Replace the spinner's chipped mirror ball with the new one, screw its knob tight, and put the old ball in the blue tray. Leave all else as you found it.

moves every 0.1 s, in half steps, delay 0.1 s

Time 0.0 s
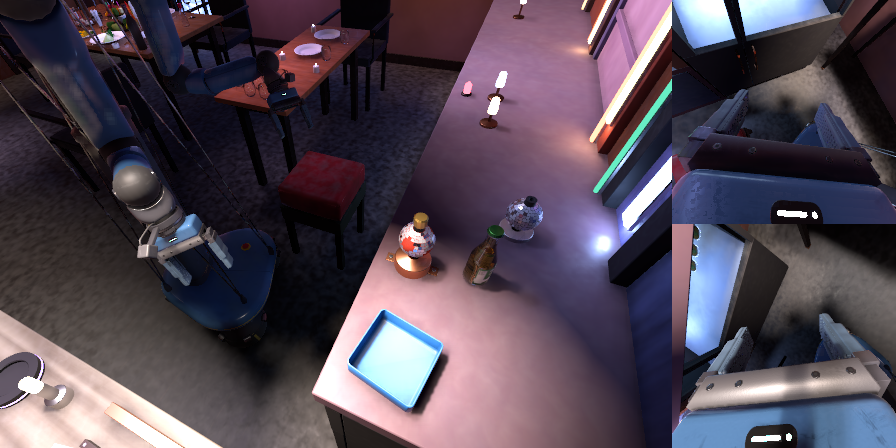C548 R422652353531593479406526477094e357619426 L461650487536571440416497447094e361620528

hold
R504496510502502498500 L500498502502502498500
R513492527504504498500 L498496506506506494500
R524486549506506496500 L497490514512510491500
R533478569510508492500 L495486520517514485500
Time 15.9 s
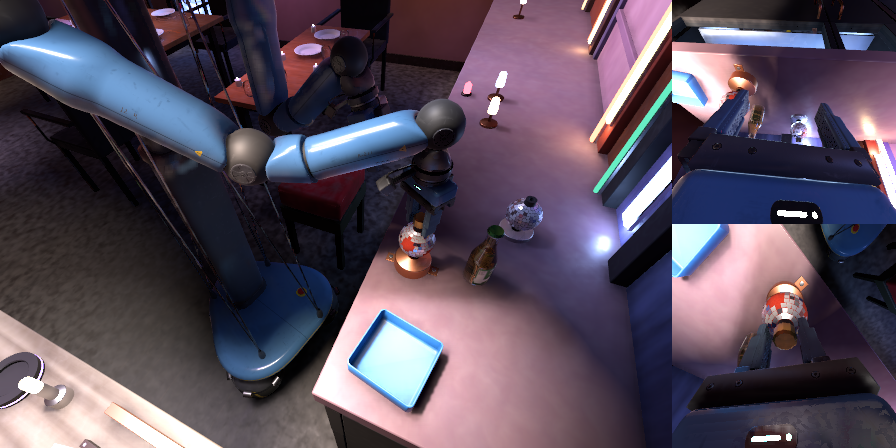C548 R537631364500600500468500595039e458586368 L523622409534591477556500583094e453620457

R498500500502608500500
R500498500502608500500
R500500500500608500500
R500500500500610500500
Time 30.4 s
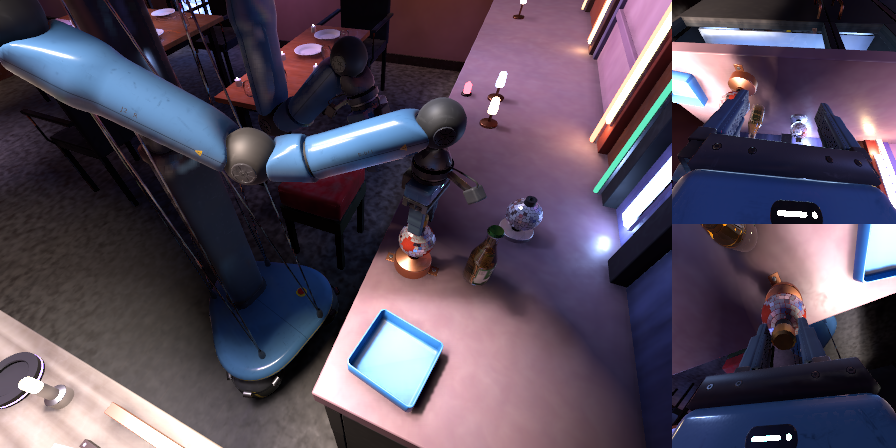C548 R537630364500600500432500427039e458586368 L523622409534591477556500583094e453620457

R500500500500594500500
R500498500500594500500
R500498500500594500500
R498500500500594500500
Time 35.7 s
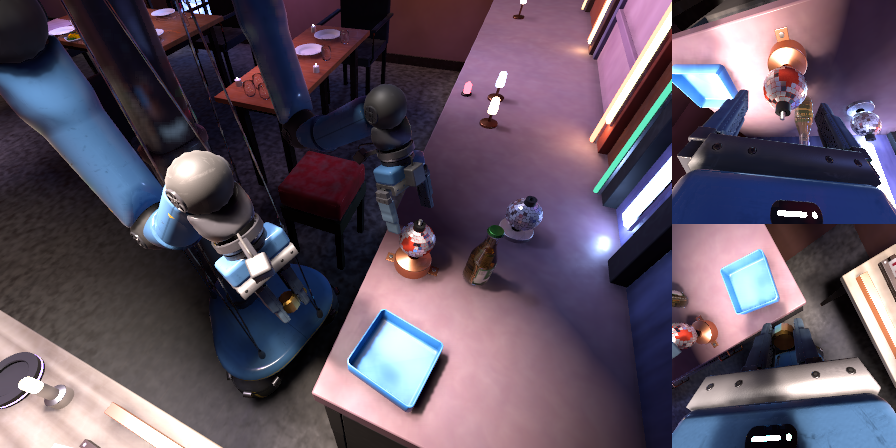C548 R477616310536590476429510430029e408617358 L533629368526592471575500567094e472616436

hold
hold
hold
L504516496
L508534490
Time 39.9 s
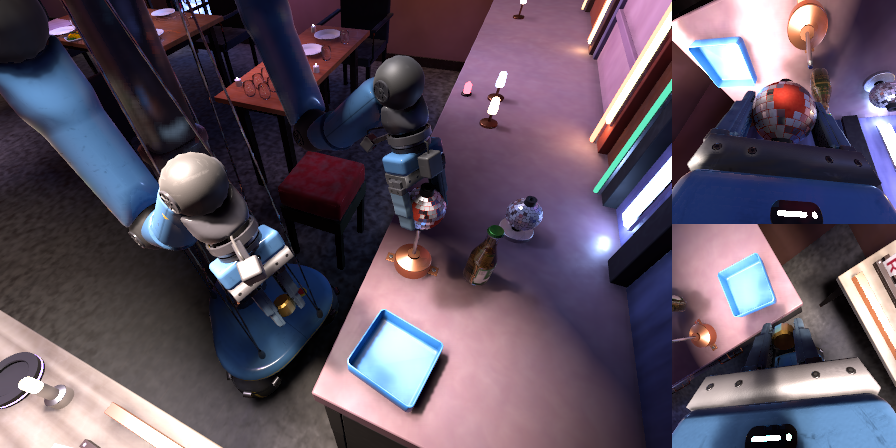C548 R476616309536590475428510431029e407617358 L534614349524592469580500560076e482606418

L470516403500516500500
L470516403498516500500
L472514403498516500500
L472516405498514500500
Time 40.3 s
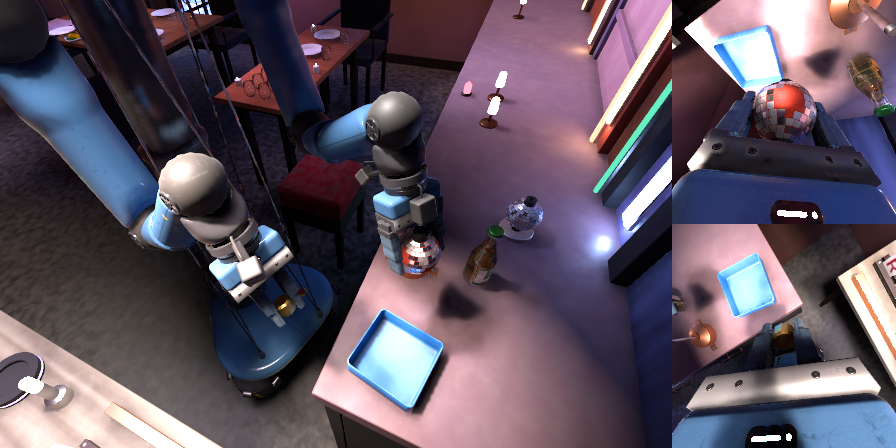C548 R476616309536590475428510431029e407617358 L528617330520592467586500551076e481602410

L474522413498512500500
L477532425498510500500
L484542447498506500500
L489548470498504500500
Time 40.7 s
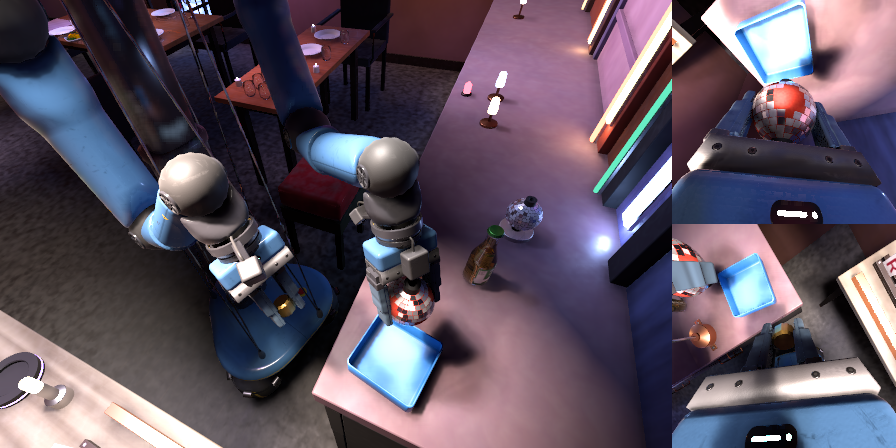C548 R476616309536590475428510431029e407617358 L522624309516592465591500542076e480594398

L496542488
L500530498
L500516502
hold
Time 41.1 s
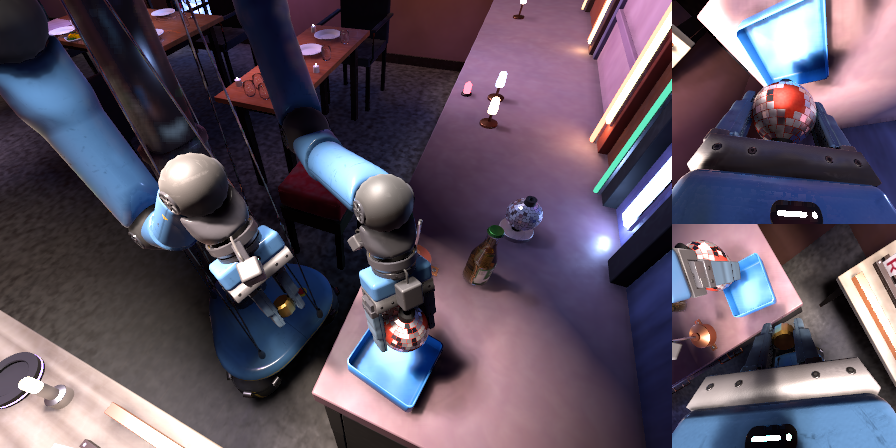C548 R476616309536590475428510431029e407617358 L521632306516592464591500541076e480594399

hold
hold
L500514502
L498532502
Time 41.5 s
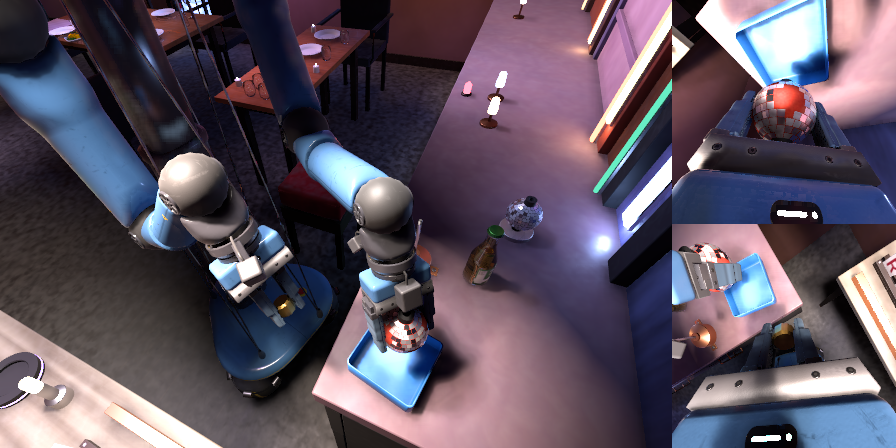C548 R476616309536590475428510431029e407617358 L521634306516592464591500541076e480595399

L498554502
L496568504
L496568504
L498560502
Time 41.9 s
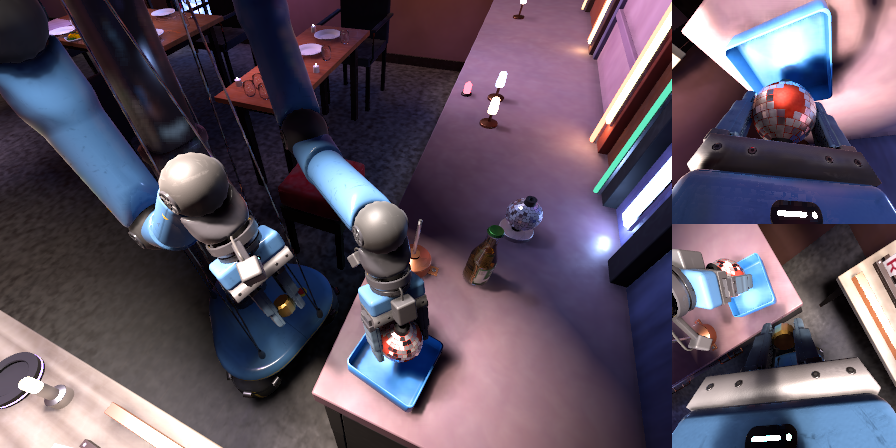C548 R476616309536590475428510431029e407617358 L521648307516592464591500541076e479597401

L500546500
L500530500
L500518502
L500514502500500500515
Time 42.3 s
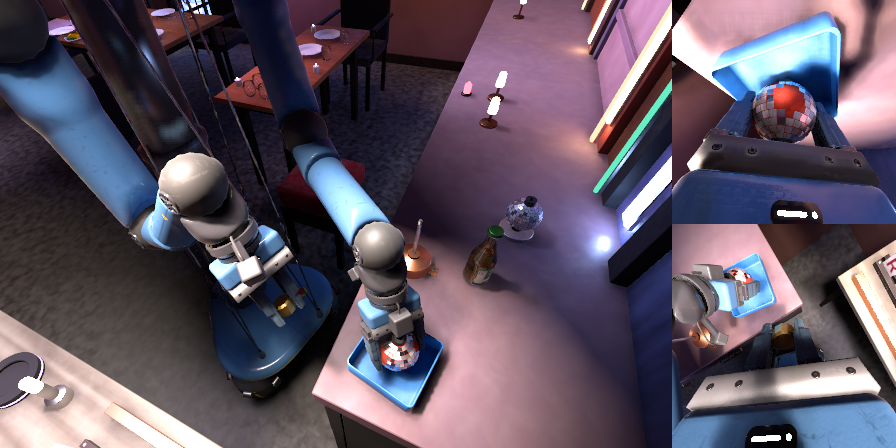C548 R476616309536590475428510431029e407617358 L521655307516592464591500541076e479596401

L500508500
hold
hold
hold
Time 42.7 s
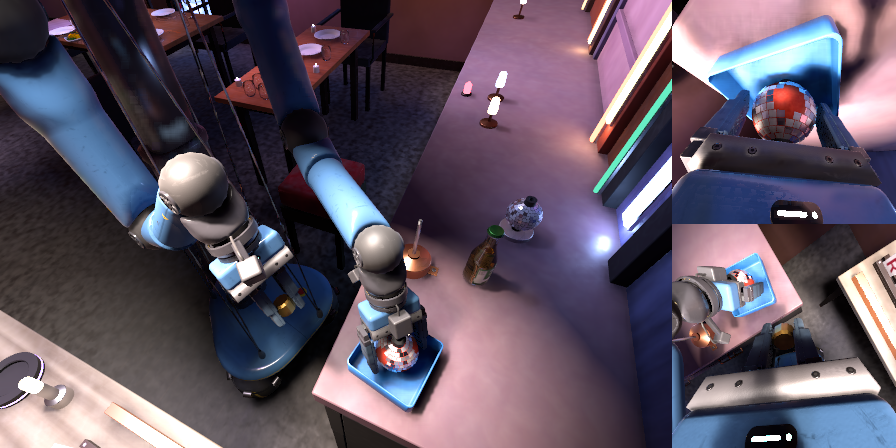C548 R476616309536590475428510431029e407617358 L521657307516592464591500541091e479596401

hold
L496480508
L491460518
L487436527
L489416534500500500503
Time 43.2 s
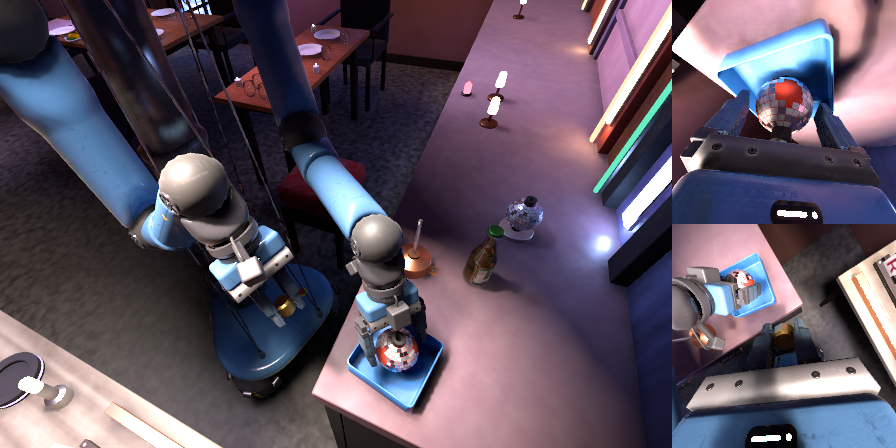C548 R476616309536590475428510431029e407617358 L520651309516592464591500541091e478598403

L500406540500498500500
L514408547502494500500
L536416554502490500500
L554424558500486500500
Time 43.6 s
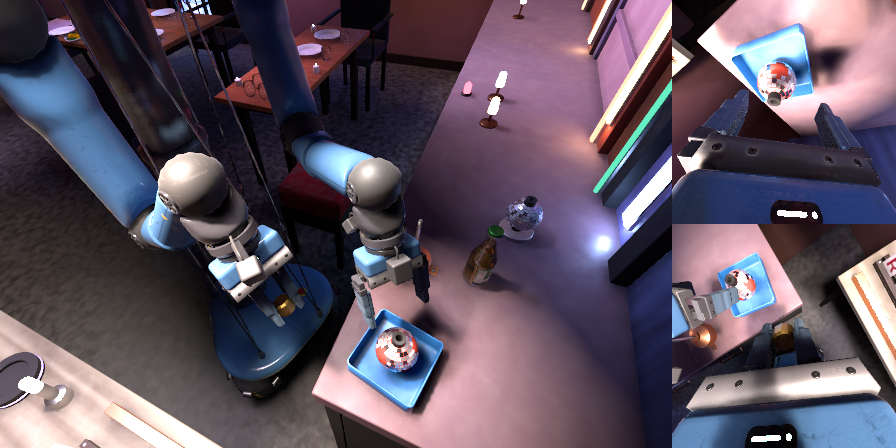C548 R476616309536590475428510431029e407617358 L522628320518592465589500545094e478602408

L563436563500482500500
L569446567502482500500
L575456569502480500500
L577466571500480500500
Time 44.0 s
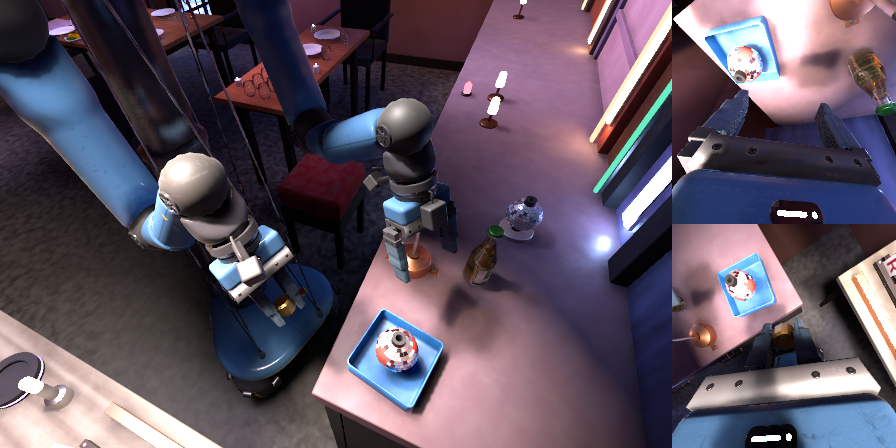C548 R476616309536590475428510431029e407617358 L537616335522592468582500557094e485602411

L577476575500480500500
L579484577500478500500
L579492577500478500500
L579496575500478500500
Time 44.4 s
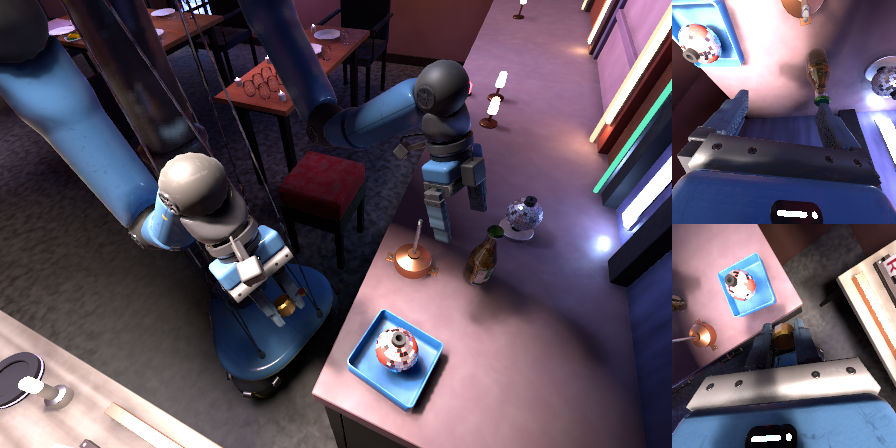C548 R476616309536590475428510431029e407617358 L555612352527592471572501569094e492602417

L579500577502478500500
L579506577502478498500
L579510575500478498500
L577516575500478500500
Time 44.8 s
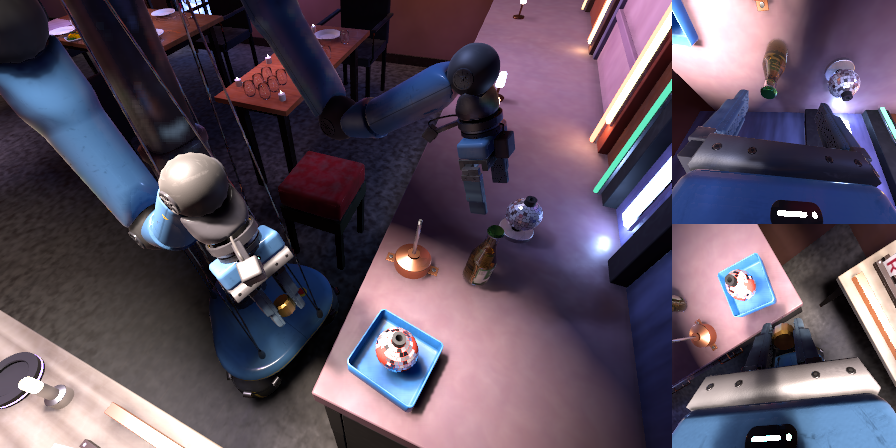C548 R476616309536590475428510431029e407617358 L573614369531592477559500580094e499601423

L575524575500480500500
L573536573500482500500
L569548567500482498500
L564554557500484498500
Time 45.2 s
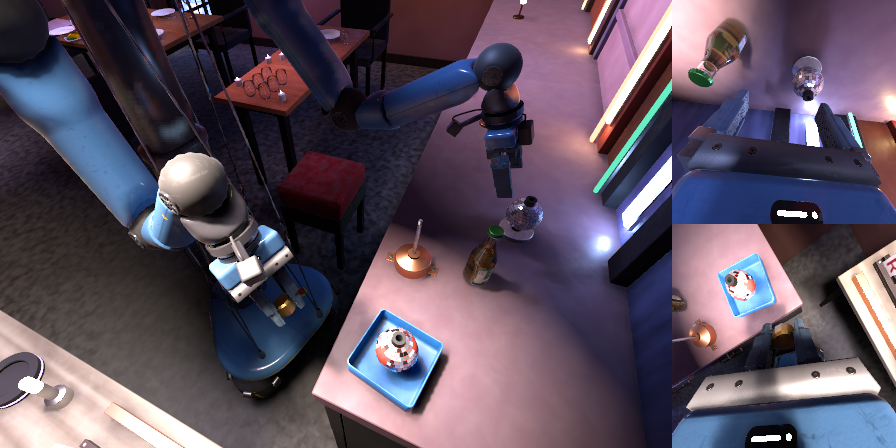C548 R476616309536590475428510431029e407617358 L589621385534592481547500588094e504600430

L550558538500488500500
L537554518
L522542505500498498500
L512528496
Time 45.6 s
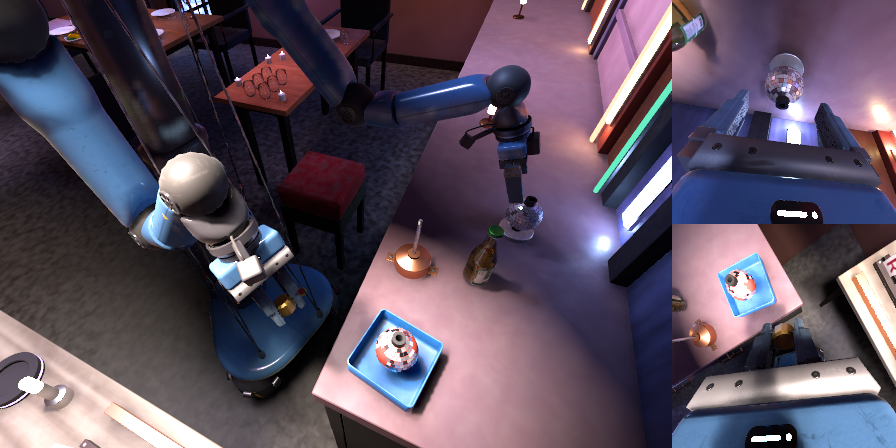C548 R477616309536590475428510431029e407617358 L598633391535592483542500591094e507599432

L504514496
hold
hold
hold
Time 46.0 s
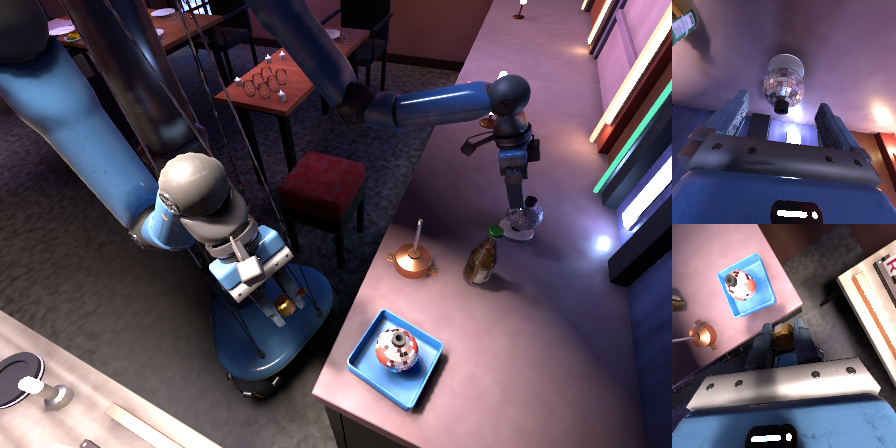C548 R476616309536590475428510431029e407617358 L599635390536592483542500591094e507599432

L506512498
L512528494
L516540493
L520546491
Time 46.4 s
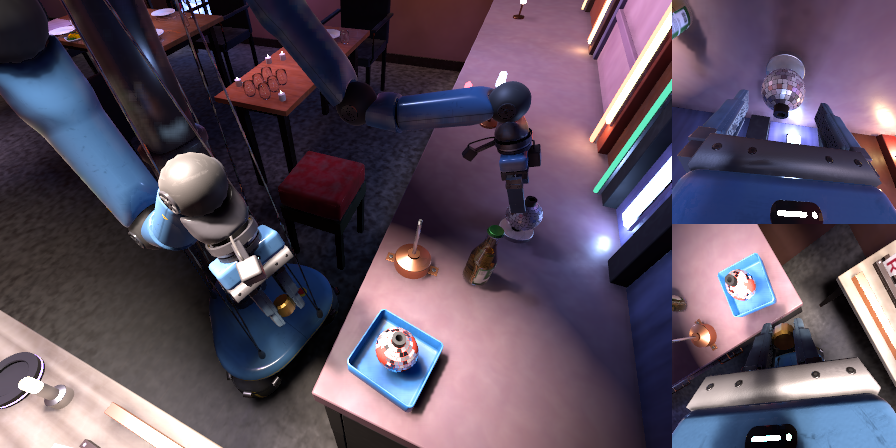C548 R476616309536590475428510431029e407617358 L601639389536592483542500591094e508598432

L520548491
L518544491
L514538493
L512528494500500500500
